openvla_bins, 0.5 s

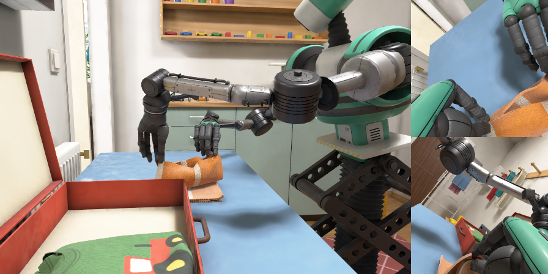R 22 47 931, -2 82 -57, -2 -57 -82, 0, tips 14 40 125, 22 54 127, 2 51 126, -13 47 121, -28 49 110. L -127 58 888, 3 100 3, 28 2 -96, 0, tips 17 -39 125, 22 -52 126, 9 -53 127, -13 -47 122, -27 -49 110. Base. Camera 304, 1 -99 -17

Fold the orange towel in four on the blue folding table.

129 122 133 147 129 128 0 128 128 128 128 128 128 128 128 128 128 128 128 128 128 128 120 115 142 137 122 137 0 128 128 128 128 128 128 128 128 128 128 128 128 128 128 128 128 128 128
